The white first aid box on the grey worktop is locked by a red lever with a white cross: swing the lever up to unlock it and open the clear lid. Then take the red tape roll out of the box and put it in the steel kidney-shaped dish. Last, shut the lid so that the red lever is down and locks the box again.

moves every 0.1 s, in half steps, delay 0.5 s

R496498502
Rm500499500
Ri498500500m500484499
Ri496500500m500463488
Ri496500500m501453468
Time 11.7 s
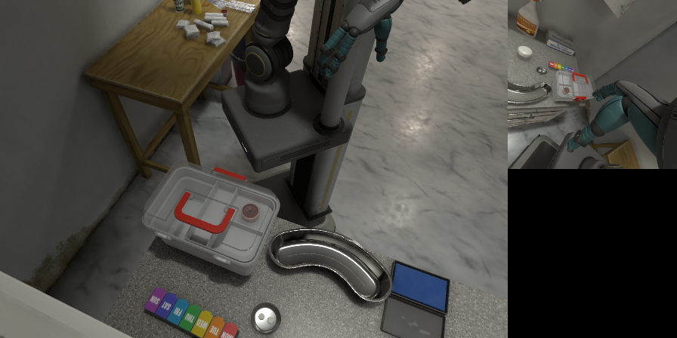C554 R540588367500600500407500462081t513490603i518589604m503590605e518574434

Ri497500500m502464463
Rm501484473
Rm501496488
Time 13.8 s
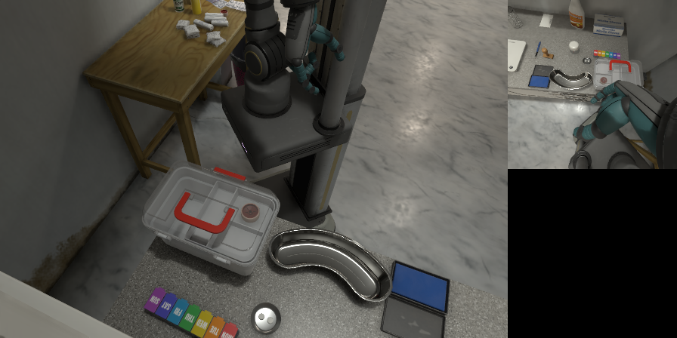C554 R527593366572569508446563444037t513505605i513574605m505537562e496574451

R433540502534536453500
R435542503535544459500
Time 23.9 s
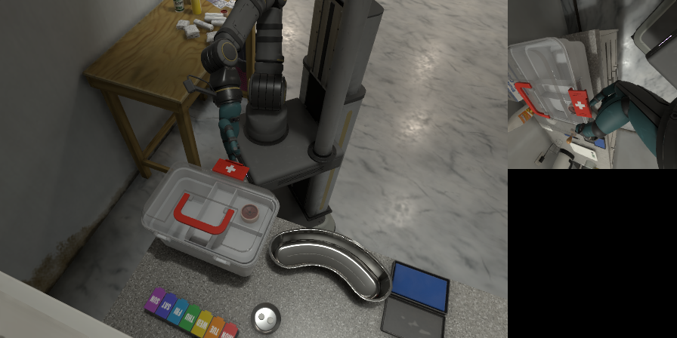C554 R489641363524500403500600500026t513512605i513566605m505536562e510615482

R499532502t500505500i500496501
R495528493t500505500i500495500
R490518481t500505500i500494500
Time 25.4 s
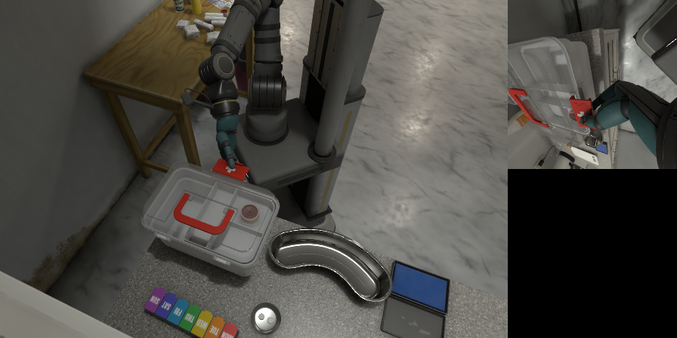C554 R488647359524500403500600500000t513529605i514546606m505536562e507612478

Rm500500497
R497496500501500498500t501509497i501494498
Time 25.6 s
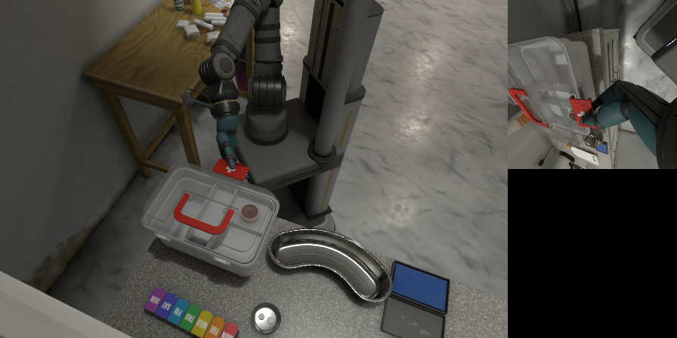C554 R488647359524500403500600500000t513529605i514544606m505536562e507612478

R497490500t501508497i501495498m500500497
R497476497504500498500t501508498i501496499
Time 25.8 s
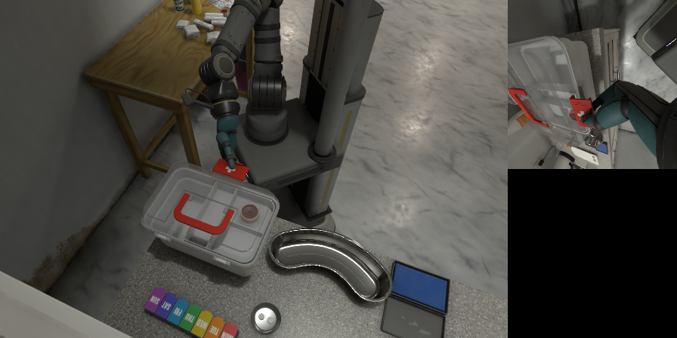C554 R488647359524500403500600500000t513530604i515541604m505537560e507612478

R495460493507500498500t500507498i500497499m500500497
R492442488508500496500t500506498e502486476
R488426480512500495500m500501499e497480463
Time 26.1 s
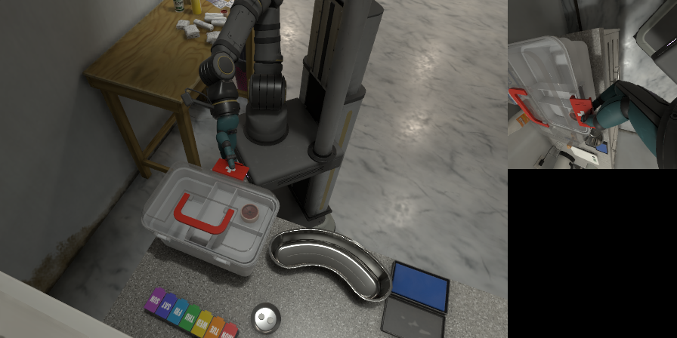C554 R488647359524500403500600500000t513530604i514542605m505537558e507612478

R484412469514498493500
R482404456515498494500t500505499
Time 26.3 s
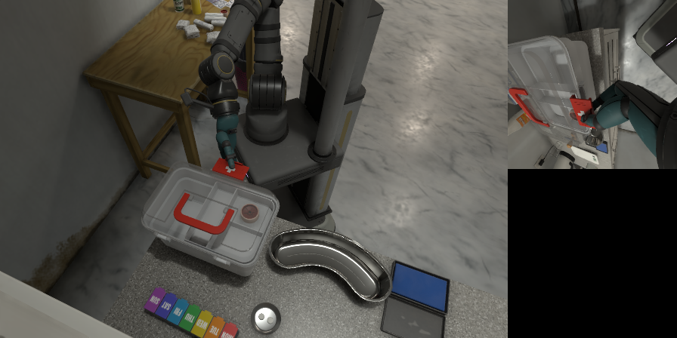C554 R488646359524500403500600500000t513530604i515542605m505537556e508612477

R477404444516500493500m500500501
R471406432516500493500
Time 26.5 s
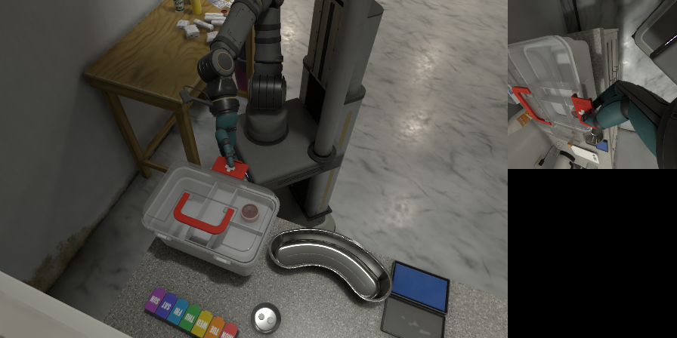C554 R487642358524502403501600502000t513531604i514543605m505537555e508611476

R466414425516500493500
R465426421515500492500
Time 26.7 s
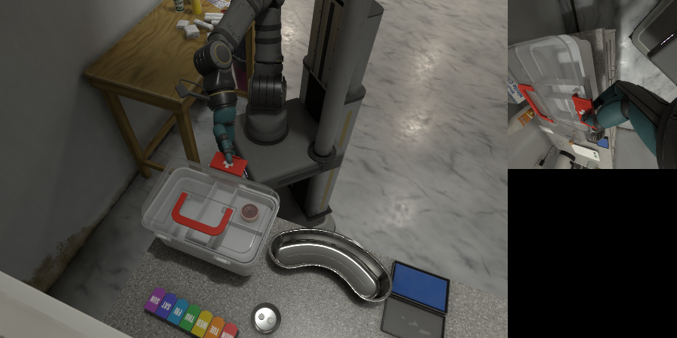C554 R486636357524505403503600506000t513531604i514543605m505537554e508609472

R466440422514500493500
R468454426512500495500
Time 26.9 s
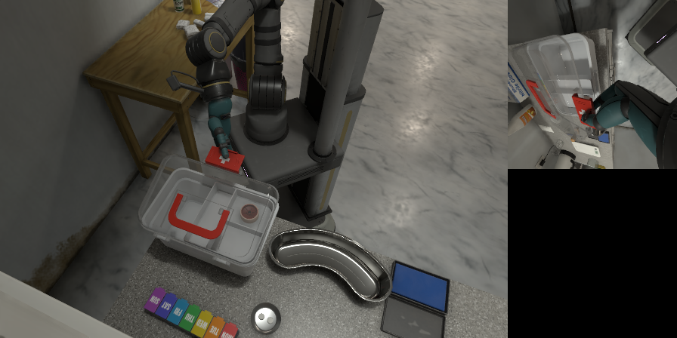C554 R485628353525509404504599511000t513531604i514543605m505537554e507606464

R473466436508500496500
R475476445508500496500
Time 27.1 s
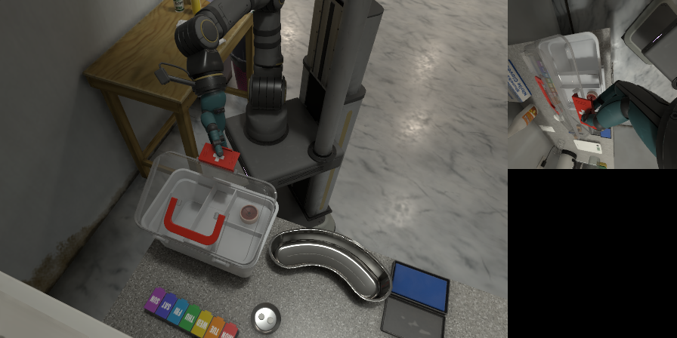C554 R483621347525514404507598516000t513531604i514543605m505537555e506604454

R479482456
R481488466503500497500
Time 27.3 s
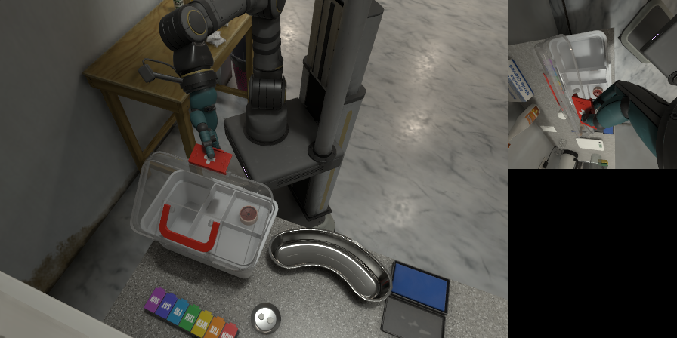C554 R480615341525518405509597521000t513531604i514543605m505537555e505603442

R488492477501500498500
R490496487
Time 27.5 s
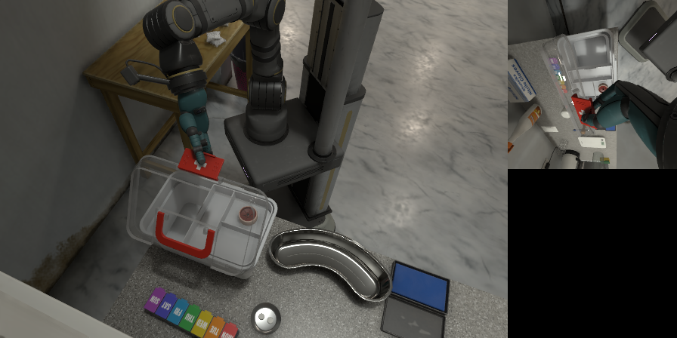C554 R477611334526522406510596525000t513531604i514543605m505537555e503604432

hold
hold
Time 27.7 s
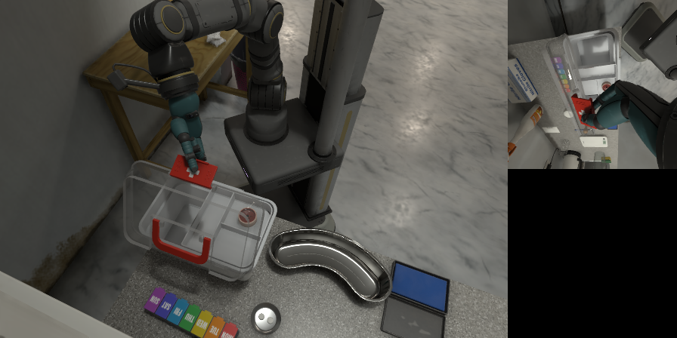C554 R476609330526524407511595528000t513530604i514543605m505537555e501607425

hold
hold
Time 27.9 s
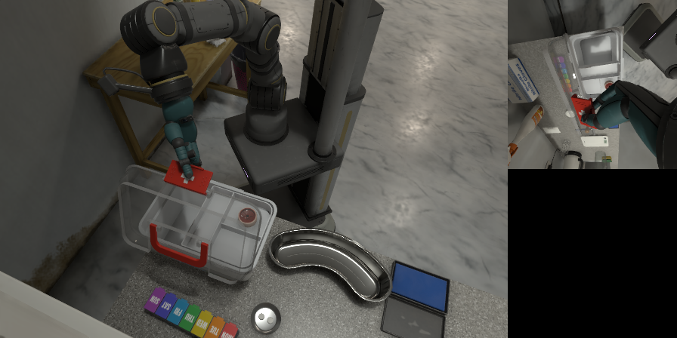C554 R474609327526525407512595529000t513530604i514543605m505537555e500608421

R497500503t501503499i500499499
Rt501500500i500499500
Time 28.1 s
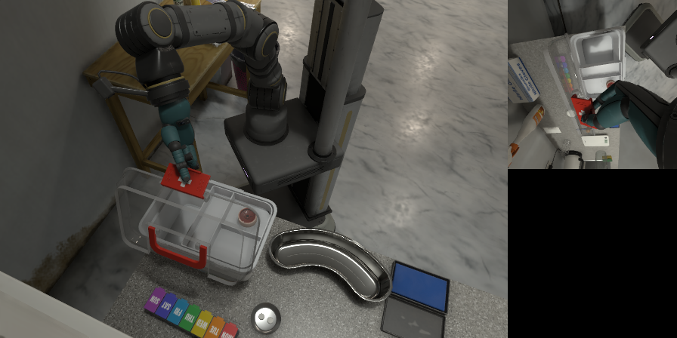C554 R474608326527525407512595529000t513530604i514543605m505537555e499609419

R499500504t500499500i500501500
Rt500498500i500502500
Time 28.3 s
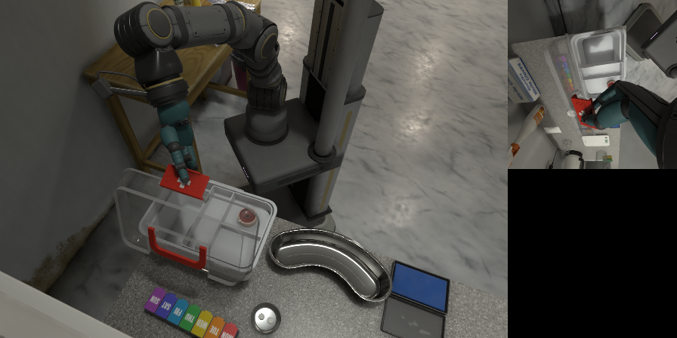C554 R474608326526525407512595529000t512530604i514543605m505537555e499609419

Rt500498500i500502499
R497498503t500498500i499504500
R497496503t500492499i498515499m500499503
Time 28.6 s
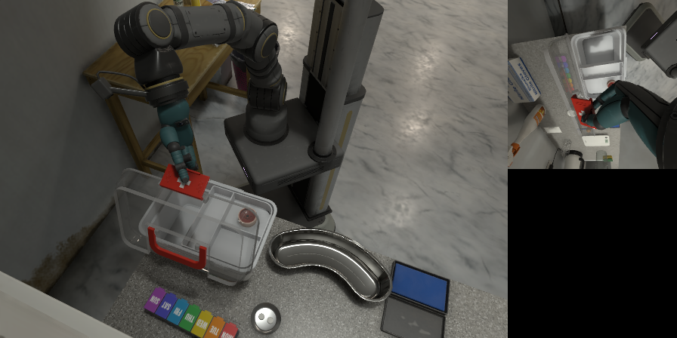C554 R474608326526525407512595529000t512530605i514543605m505537555e499609420

R499494504t500490499i498521498m500500505
R501496506t500494500i499513498m500500505
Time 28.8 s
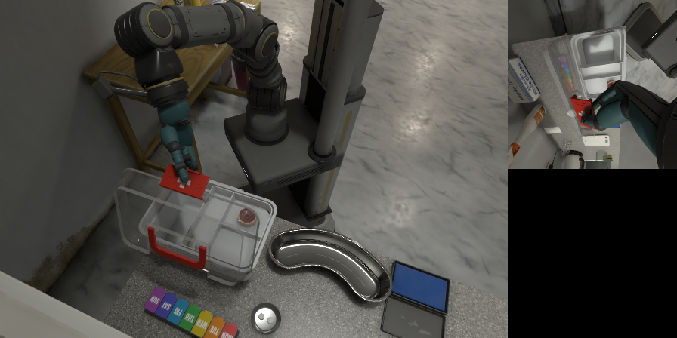C554 R474609326526525407512595529000t512528605i514543606m505537555e499609420

Rt500499500i500505500m500500504
R499498504t500502500
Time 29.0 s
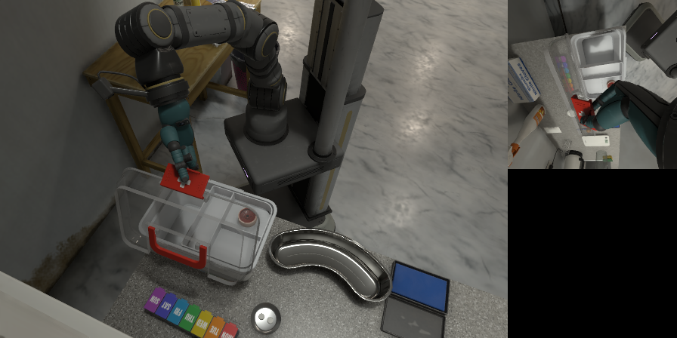C554 R474609326526525407512595529001t512526605i514543605m505537555e499609420

Ri500498501
Rm500500501
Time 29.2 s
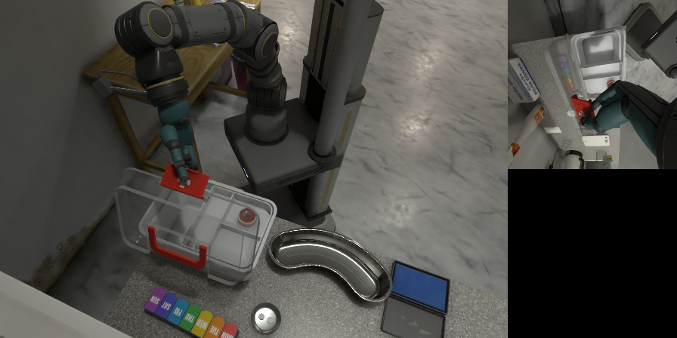C554 R474608326526525407512595529011t512521604i513554605m505537558e499609420

hold
hold
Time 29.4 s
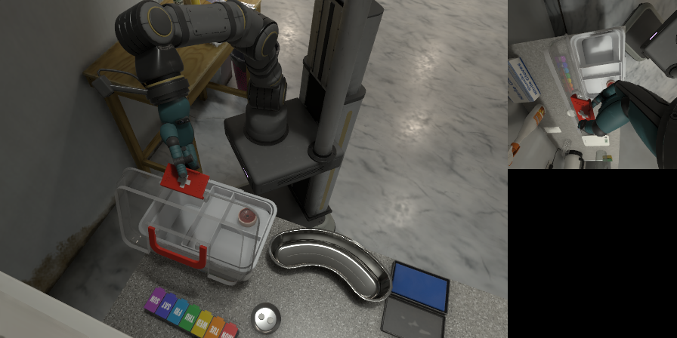C554 R474608327526525407512595529017t512519604i512560605m505537560e500608420

hold
hold
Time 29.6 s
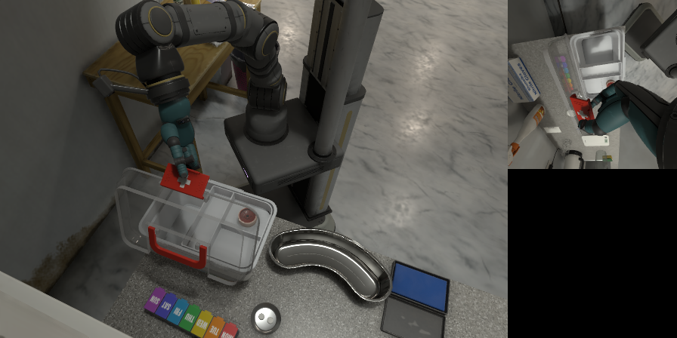C554 R474608327526525407512595529014t512520604i513559605m505537561e500608420

R489494522499498502500t500494501i500506500
R481488541498496506500t500489501i500511500
R468486544492486519500t500489500i500511500
R463490535486476535500
R464496525483470551500
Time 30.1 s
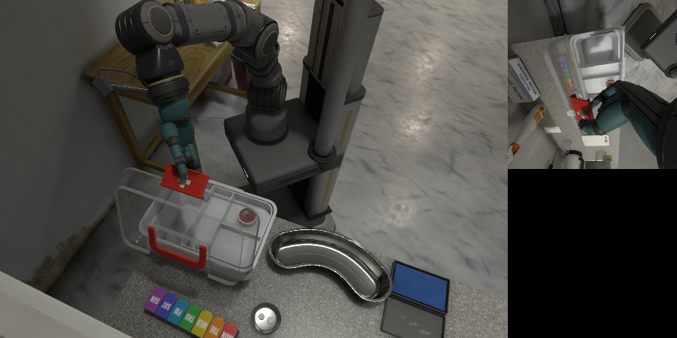C554 R474608327526525407512595529014t512521604i513558606m505536562e500608421

R471502525481470560500
R484510526482470566500
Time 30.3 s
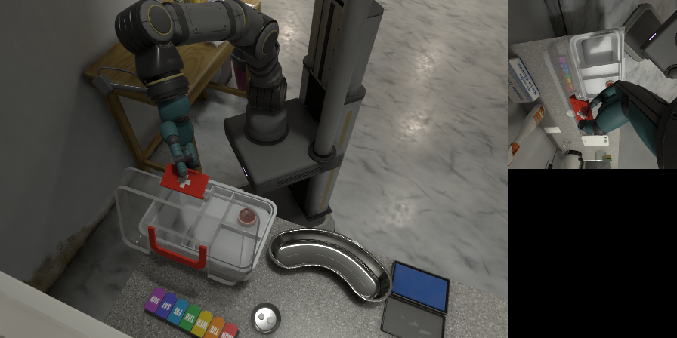C554 R473607329527525407510595528021t512516605i513563606m505537562e500608423

R495516525485472568500
R507524519491476570500
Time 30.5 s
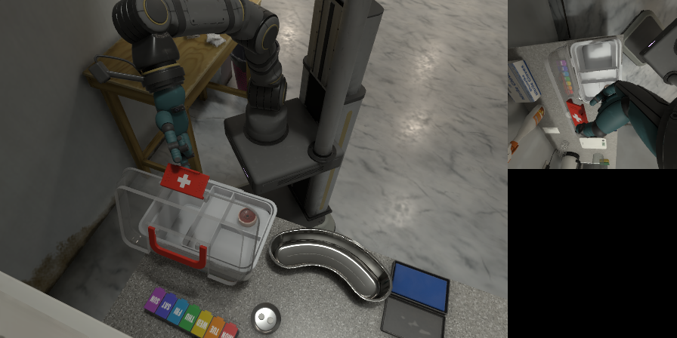C554 R470606333530524408501597526030t512510605i513569606m505537562e500607425

R518530515497478573500
R532538511502482572500
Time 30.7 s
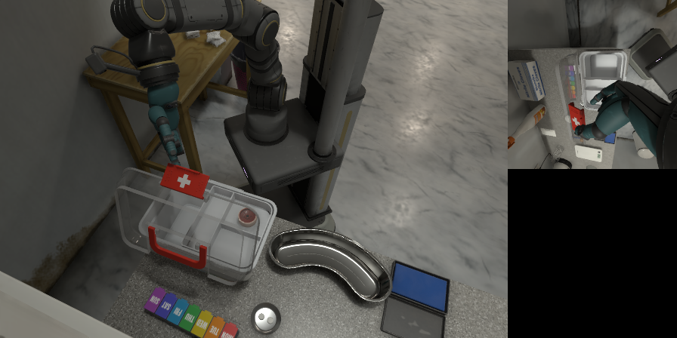C554 R468606335534525409483597520031t512509604i513570606m505537562e501606428

R543544508509484573500
R554550501518488569500
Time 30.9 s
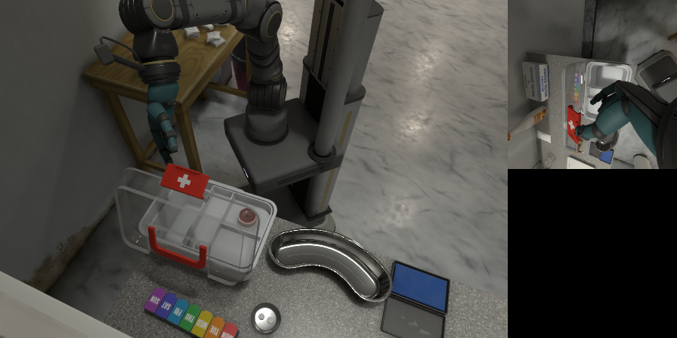C554 R467608337537527411463592513032t512509604i513570606m505537562e503604435

R562556494526488569500
R566562490535490564500
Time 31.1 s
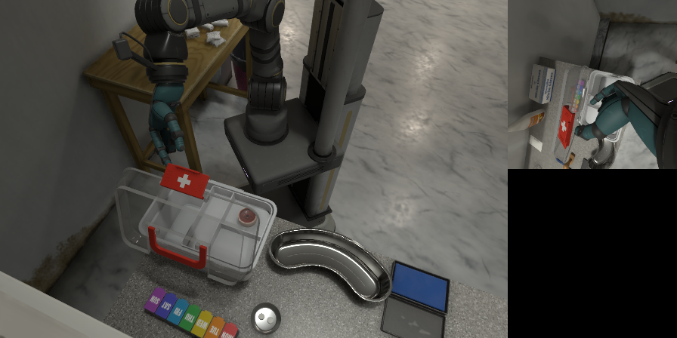C554 R468610338536533413444583508032t512509604i513570606m505537562e505603441

R568566487545492558500
R565568484553492552500
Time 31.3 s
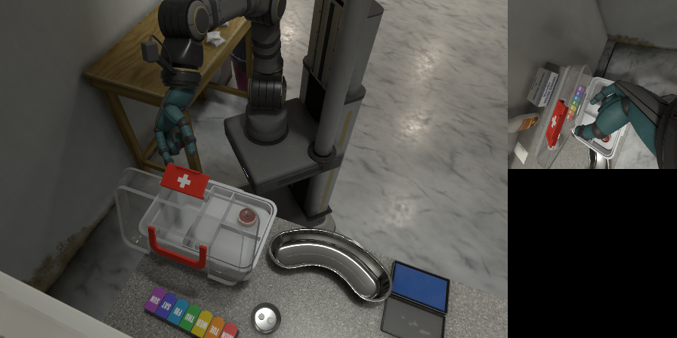C554 R472614339533542415428569507032t512509604i513570606m505537562e506603447

R561568483559490544500
R554564482564488535500
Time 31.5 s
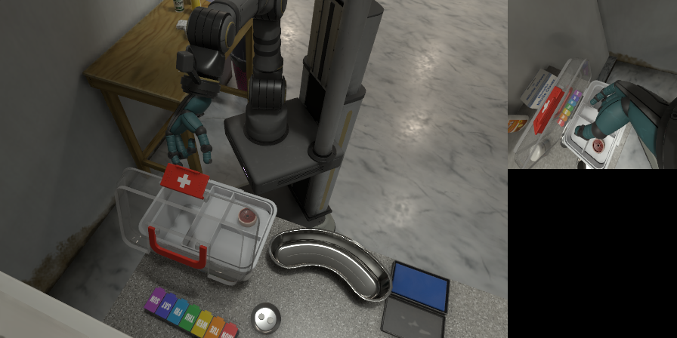C554 R477619339526554420415553508032t512509604i513570606m505537562e507603449

R545562483566488527500
R536558485564486520500
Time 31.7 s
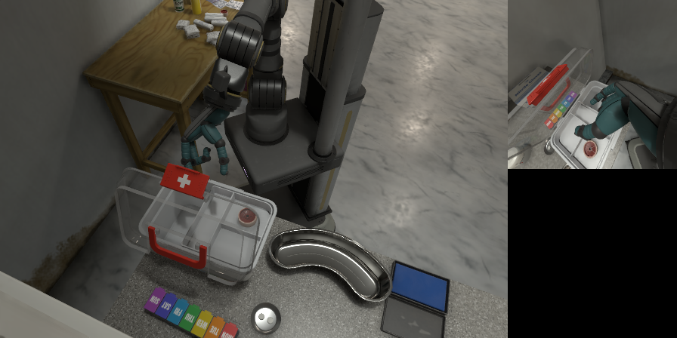C554 R482625338517567428407536511032t512509604i513570606m505537562e508603447

R526554488559486513500
R518548491548488509500e515526429
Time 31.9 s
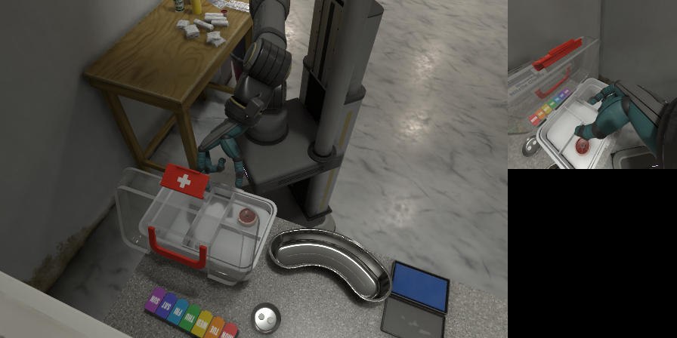C554 R488632337509580440403520513032t512509604i513570606m505537562e509603441

R509542495533492504500
R505528497520496501500
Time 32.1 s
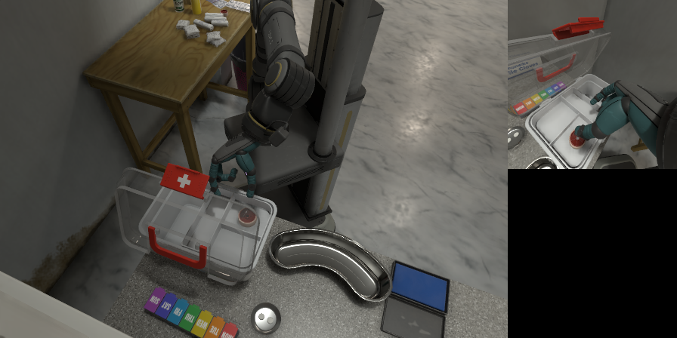C554 R492637336503590457401509513032t512509604i513570606m505537562e509604432

hold
hold
